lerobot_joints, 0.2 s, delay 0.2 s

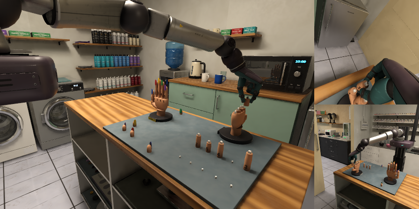R joints -7 88 -64 38 48 44 34, 793 -194 158, -1 0 -100, 63 -78 0, 4, tips 15 34 124, 15 62 125, 6 45 63, -10 43 56, -22 42 51. Torso joints 880. Base. Camera 92 -463 333, 61 74 -29, 77 -64 0
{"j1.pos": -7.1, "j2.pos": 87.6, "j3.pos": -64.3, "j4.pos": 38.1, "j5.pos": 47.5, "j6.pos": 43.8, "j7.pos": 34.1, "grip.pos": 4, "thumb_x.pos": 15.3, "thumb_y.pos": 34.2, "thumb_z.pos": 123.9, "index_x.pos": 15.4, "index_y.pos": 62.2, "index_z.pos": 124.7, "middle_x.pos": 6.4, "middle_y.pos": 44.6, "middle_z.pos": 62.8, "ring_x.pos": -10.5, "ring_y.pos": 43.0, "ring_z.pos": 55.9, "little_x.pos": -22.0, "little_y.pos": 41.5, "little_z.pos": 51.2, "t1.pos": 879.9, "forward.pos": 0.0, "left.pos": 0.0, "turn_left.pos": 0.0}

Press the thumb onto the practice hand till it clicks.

{"j1.pos": -7.0, "j2.pos": 88.8, "j3.pos": -64.6, "j4.pos": 37.5, "j5.pos": 47.3, "j6.pos": 43.4, "j7.pos": 36.0, "grip.pos": 0, "thumb_x.pos": 17.3, "thumb_y.pos": 51.1, "thumb_z.pos": 117.9, "index_x.pos": 18.1, "index_y.pos": 45.3, "index_z.pos": 118.8, "middle_x.pos": 6.4, "middle_y.pos": 44.6, "middle_z.pos": 62.8, "ring_x.pos": -10.7, "ring_y.pos": 43.4, "ring_z.pos": 55.6, "little_x.pos": -21.3, "little_y.pos": 40.8, "little_z.pos": 51.6, "t1.pos": 879.8, "forward.pos": -0.1, "left.pos": 0.0, "turn_left.pos": 0.0}
